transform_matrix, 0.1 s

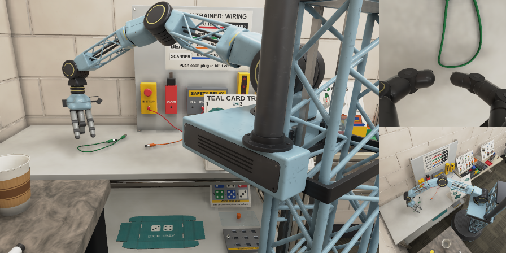R 874 309 68, -9 5 -99, -99 10 9, 22, tips 0 -24 158, 30 124 157, 0 21 160, -30 125 157. Camera -358 591 474, 77 -56 -30, -58 -81 1
matrix: -0.106 -0.990 -0.089 0.874 -0.993 0.102 0.053 0.309 -0.044 0.094 -0.995 0.068; gripper: 0.022; thumb: 0.000 -0.024 0.158; index: 0.030 0.124 0.157; middle: 0.000 0.021 0.160; ring: -0.030 0.125 0.157

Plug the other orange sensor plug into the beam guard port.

matrix: -0.115 -0.989 -0.088 0.860 -0.992 0.110 0.054 0.284 -0.043 0.094 -0.995 0.074; thumb: 0.000 -0.023 0.158; ring: -0.030 0.124 0.157
